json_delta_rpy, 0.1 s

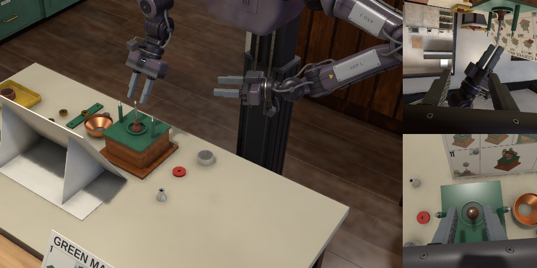R 462 -74 208, 50 5 -86, 11 -99 0, 34. L 283 83 229, 48 -87 -12, 88 48 0, 53. Base. Camera 1402 938 1200, -60 -49 -63, -65 76 3

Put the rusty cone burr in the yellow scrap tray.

{"right": {"position": {"x": -0.1, "y": -0.2, "z": -15.1}}, "left": {"position": {"x": -0.1, "y": -0.9, "z": 0.1}}}
